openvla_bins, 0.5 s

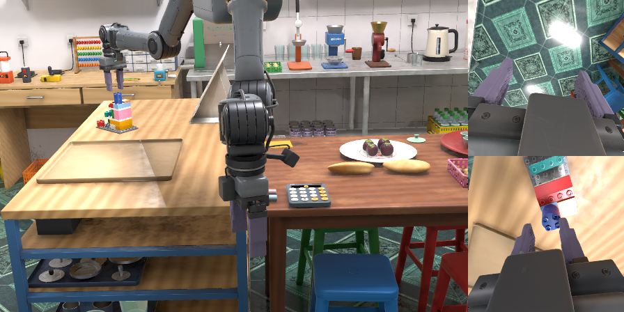R -471 -273 2443, 3 95 32, 76 -23 61, 38. L 25 142 1087, 3 95 31, -29 -29 91, 94. Base. Camera 1527, -3 -95 -31

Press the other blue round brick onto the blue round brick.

111 123 107 129 128 128 254 128 128 128 128 128 128 255 128 128 128
